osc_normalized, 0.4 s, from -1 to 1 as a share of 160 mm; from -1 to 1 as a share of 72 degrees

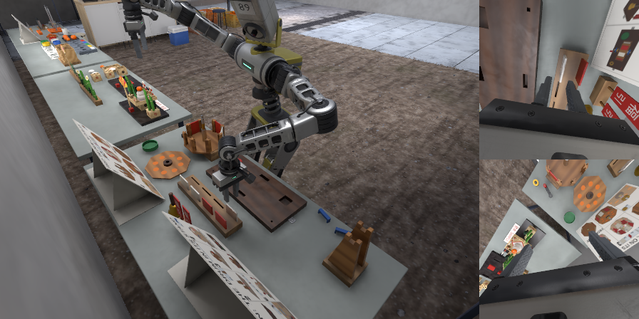R 509 -209 472, 0 0 -100, 34 94 0, 110. L 391 429 130, 0 0 -100, 98 22 0, 29. Base. Camera 623 1008 800, -33 -70 -63, -90 43 -1

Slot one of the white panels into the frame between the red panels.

[0.000, 0.000, 0.000, 0.000, 0.000, 0.000, -1.00, 0.011, 0.048, -0.111, -0.004, 0.003, 0.017, 0.47, 0.000, 0.000, 0.000]
